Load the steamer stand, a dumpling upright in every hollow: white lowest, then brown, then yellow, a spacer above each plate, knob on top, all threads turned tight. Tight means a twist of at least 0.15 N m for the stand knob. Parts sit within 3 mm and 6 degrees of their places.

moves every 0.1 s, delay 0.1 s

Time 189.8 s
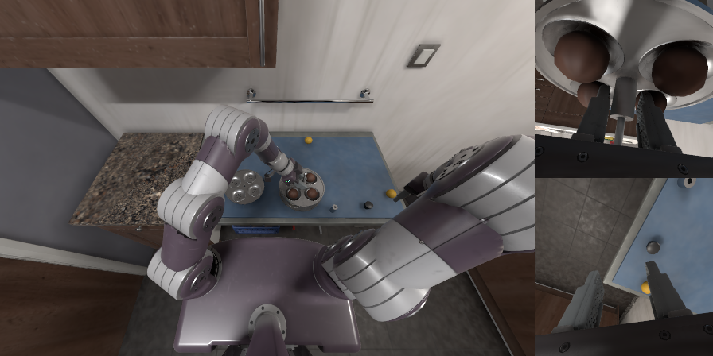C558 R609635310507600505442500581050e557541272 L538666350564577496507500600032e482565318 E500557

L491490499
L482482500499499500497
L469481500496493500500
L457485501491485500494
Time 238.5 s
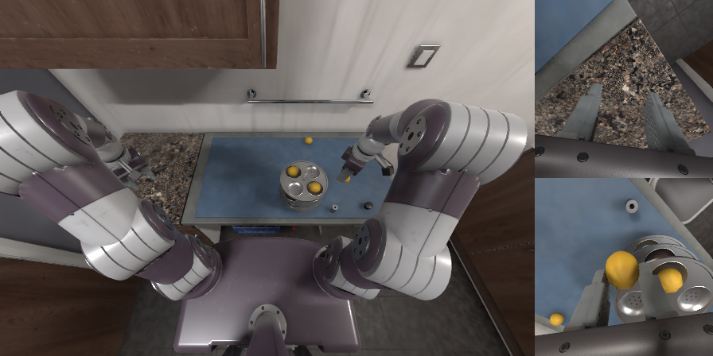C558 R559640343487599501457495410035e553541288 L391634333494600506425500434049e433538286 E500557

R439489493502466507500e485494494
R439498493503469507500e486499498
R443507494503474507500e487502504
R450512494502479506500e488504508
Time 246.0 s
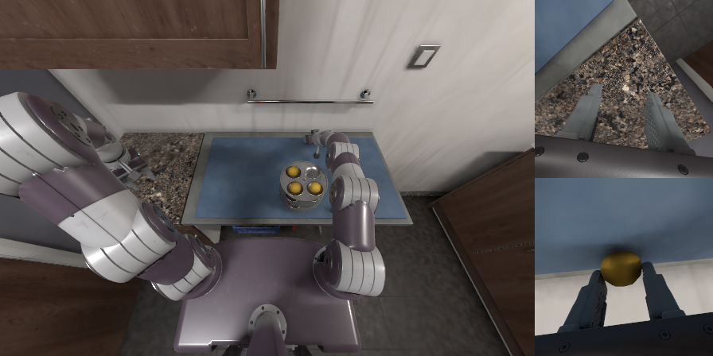C558 R558690439487570570402500481042e557611340 L391635332494600506425500434049e433538285 E500557

hold
hold
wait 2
R501499498500500500497
R501499498500500500496
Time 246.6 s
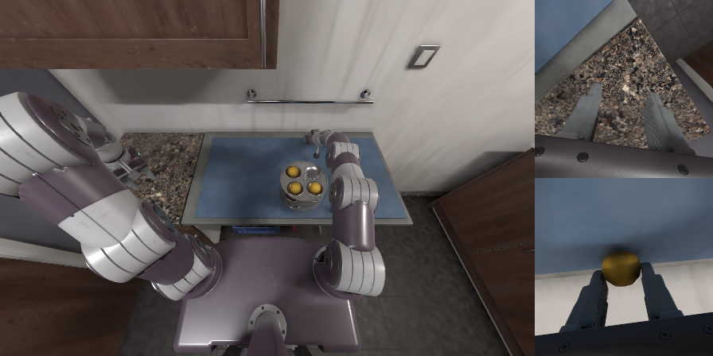C558 R558690439487571570402500481039e558611341 L391635332494600506425500434049e433538285 E500557

R500499498500500500509
R500499498500500500497
R500498499500500500496
R500498499500500500509
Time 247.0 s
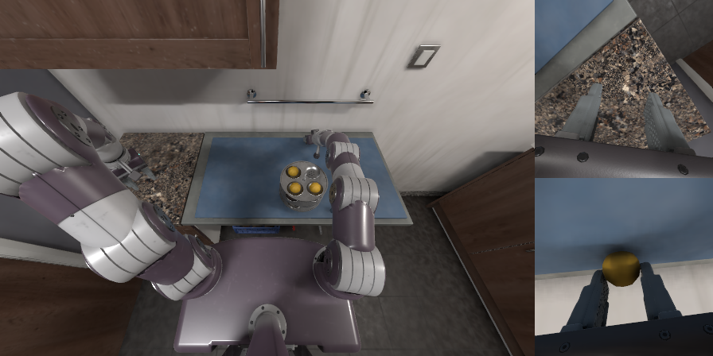C558 R558690439487571570402500481037e558611341 L391635332494600506425500434049e433538285 E500557

R500499498500500500497
hold
R501500498500500500509
R501500499500500500509
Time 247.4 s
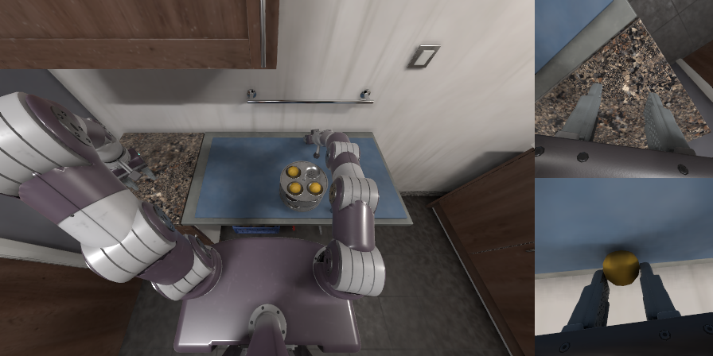C558 R558690439487571570402500481037e558611341 L391635332494600506425500434049e433538285 E500557

hold
R500499499
hold
hold
R500488497500499500500
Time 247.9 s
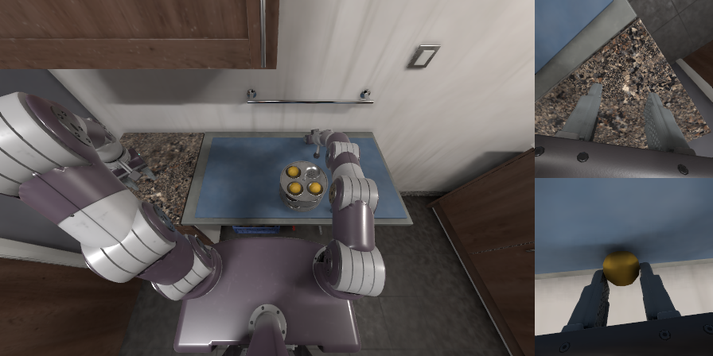C558 R558690439487571569402500481037e558611341 L391635332494600506425500434049e433538285 E500557

R500475495500498500500
R499464485499496500500e503460494 Le500501501
R497461473498492499500e504452487
R496461461497489499500e504450479
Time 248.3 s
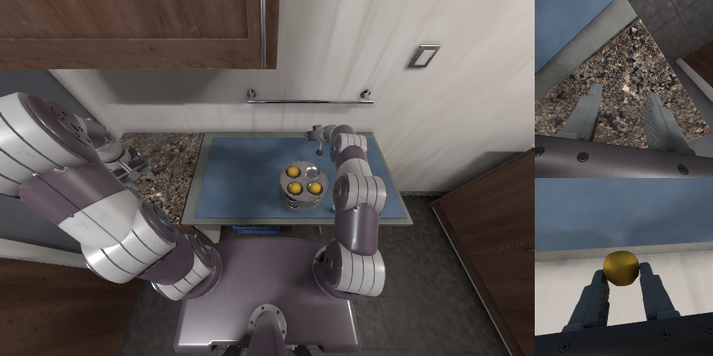C558 R557677433483571568403501475037e558596337 L391635332494600506425500434049e433539285 E500557

R495465452497487499500e506450474 Le499500502
R495468447497485499500
R495470445497483500500
R494470445497481501500
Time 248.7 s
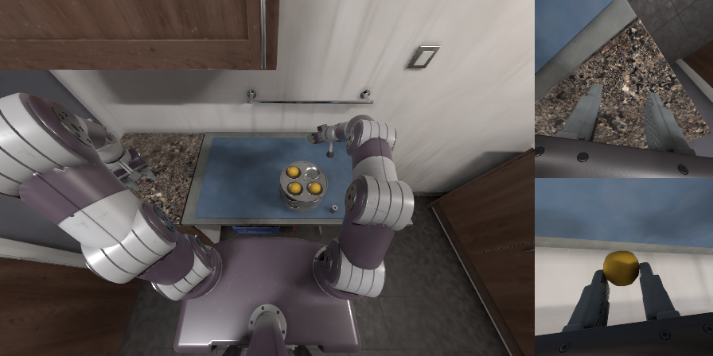C558 R555663411470574561411501455037e561576324 L391635332494600506425500434049e433539286 E500557

R494470445498481501500
R494470445499482501500
R494471444500482501500
R494473443500482502500
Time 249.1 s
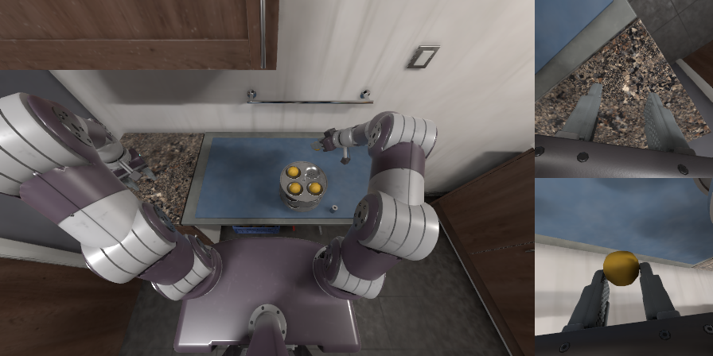C558 R553650388455574550426501433037e562561309 L391635332494600506425500434049e433539286 E500557

R494477443501484502500
R495485446501487502500
R496491451501489502500
R497497460500492502500e501489485 Le500501500
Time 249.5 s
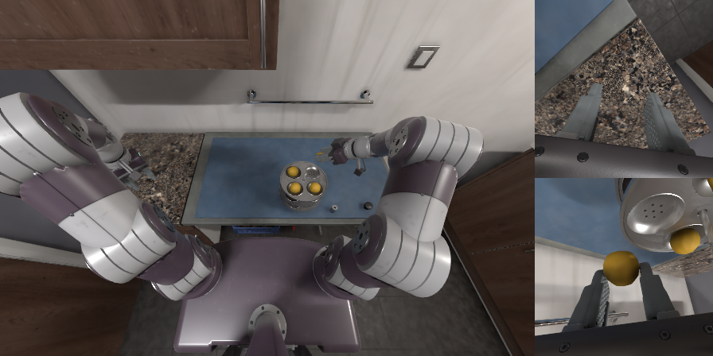C558 R551643365444571542440501420037e562554295 L391635333494600506425500434049e433539286 E500557

R497501470500495501500e502490492 Le500502500
R498501484500497501500
hold
hold
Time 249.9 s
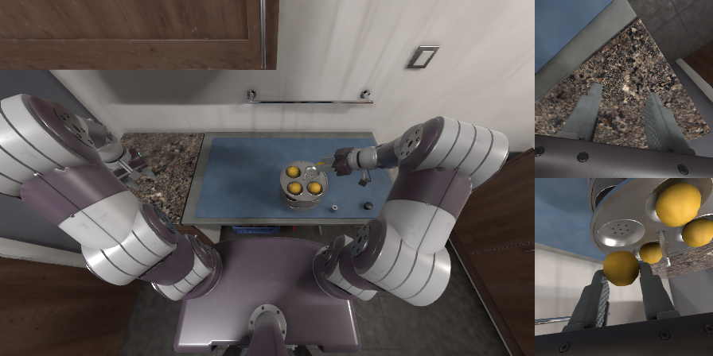C558 R550643357441570540444500417037e562551293 L391635333494600506425500434049e433539286 E500557

hold
R497504501
R492509503
R489513505
